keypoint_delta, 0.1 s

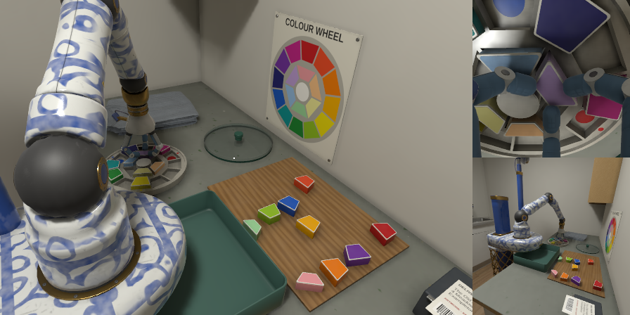R -279 578 860, 0 100 -1, 78 1 62, 29, tips 0 -24 132, 19 10 132, -19 11 132. Base. Camera 614, 2 56 83, 100 -3 0

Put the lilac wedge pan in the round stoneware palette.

R501503500511501509488501491t500502499i496498497m506498497 B500500500
